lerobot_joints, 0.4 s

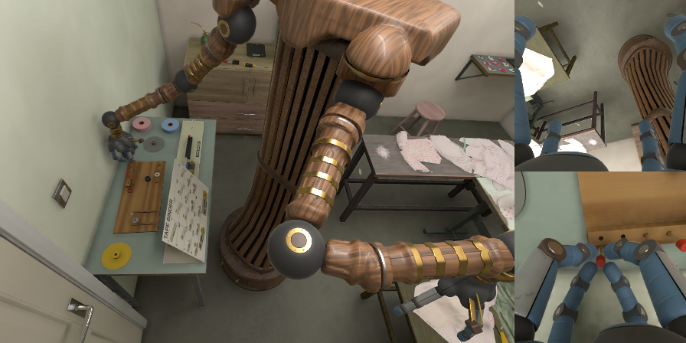R joints -92 -37 99 57 39 -68 -27, 460 -695 73, 0 0 -100, 100 3 0, 20, tips 0 -20 179, 20 0 179, 0 20 179, -20 0 179. L joints 15 83 87 125 -86 -97 20, 218 690 602, 0 0 -100, 94 -34 0, 195, tips 0 110 179, 110 0 179, 0 -110 179, -110 0 179. Torso joints 756. Base. Camera 734 451 1339, -48 -38 -79, -71 70 10
{"right_j1.pos": -92.1, "right_j2.pos": -36.6, "right_j3.pos": 98.7, "right_j4.pos": 56.6, "right_j5.pos": 39.2, "right_j6.pos": -68.3, "right_j7.pos": -27.0, "right_grip.pos": 10, "right_thumb_x.pos": 0.0, "right_thumb_y.pos": -19.8, "right_thumb_z.pos": 178.9, "right_index_x.pos": 20.0, "right_index_y.pos": 0.3, "right_index_z.pos": 178.8, "right_middle_x.pos": -0.1, "right_middle_y.pos": 19.9, "right_middle_z.pos": 178.6, "right_ring_x.pos": -19.5, "right_ring_y.pos": -0.3, "right_ring_z.pos": 179.0, "left_j1.pos": 14.6, "left_j2.pos": 82.6, "left_j3.pos": 86.8, "left_j4.pos": 125.5, "left_j5.pos": -85.7, "left_j6.pos": -97.0, "left_j7.pos": 20.4, "left_grip.pos": 100, "left_thumb_x.pos": 0.0, "left_thumb_y.pos": 109.7, "left_thumb_z.pos": 178.8, "left_index_x.pos": 109.8, "left_index_y.pos": 0.0, "left_index_z.pos": 178.8, "left_middle_x.pos": 0.0, "left_middle_y.pos": -109.8, "left_middle_z.pos": 178.8, "left_ring_x.pos": -109.8, "left_ring_y.pos": 0.0, "left_ring_z.pos": 178.8, "t1.pos": 756.4, "forward.pos": 0.0, "left.pos": 0.0, "turn_left.pos": 0.0}

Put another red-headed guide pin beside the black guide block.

{"right_j1.pos": -92.1, "right_j2.pos": -36.6, "right_j3.pos": 98.7, "right_j4.pos": 56.6, "right_j5.pos": 39.2, "right_j6.pos": -68.3, "right_j7.pos": -27.0, "right_grip.pos": 0, "right_thumb_x.pos": 0.0, "right_thumb_y.pos": -11.5, "right_thumb_z.pos": 179.0, "right_index_x.pos": 12.3, "right_index_y.pos": 0.3, "right_index_z.pos": 179.0, "right_middle_x.pos": -0.1, "right_middle_y.pos": 12.9, "right_middle_z.pos": 178.7, "right_ring_x.pos": -10.8, "right_ring_y.pos": -0.3, "right_ring_z.pos": 179.3, "left_j1.pos": 14.6, "left_j2.pos": 82.6, "left_j3.pos": 86.8, "left_j4.pos": 125.5, "left_j5.pos": -85.7, "left_j6.pos": -97.0, "left_j7.pos": 20.4, "left_grip.pos": 100, "left_thumb_x.pos": 0.0, "left_thumb_y.pos": 109.7, "left_thumb_z.pos": 178.8, "left_index_x.pos": 109.8, "left_index_y.pos": 0.0, "left_index_z.pos": 178.8, "left_middle_x.pos": 0.0, "left_middle_y.pos": -109.8, "left_middle_z.pos": 178.8, "left_ring_x.pos": -109.8, "left_ring_y.pos": 0.0, "left_ring_z.pos": 178.8, "t1.pos": 756.4, "forward.pos": 0.0, "left.pos": -0.1, "turn_left.pos": 0.0}
